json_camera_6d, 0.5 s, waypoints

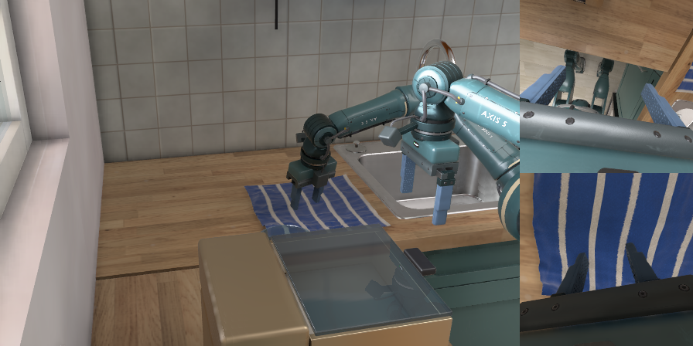R 112 68 1402, -11 78 61, 85 -25 47, 55. L 279 48 980, 0 91 41, -21 -40 89, 110. Camera 687, 0 -91 -41
{"right": {"position": [0.112, 0.068, 1.402], "rotation": [-0.519, -0.572, 0.635, 0.848, -0.250, 0.468], "gripper": 0.055}, "left": {"position": [0.279, 0.048, 0.980], "rotation": [-0.977, 0.089, -0.194, -0.213, -0.403, 0.890], "gripper": 0.110}}

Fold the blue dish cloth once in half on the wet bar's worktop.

{"right": {"position": [0.026, 0.063, 1.419], "rotation": [-0.227, -0.766, 0.601, 0.968, -0.112, 0.223], "gripper": 0.036}, "left": {"position": [0.279, 0.048, 0.980], "rotation": [-0.977, 0.090, -0.194, -0.214, -0.403, 0.890], "gripper": 0.110}}
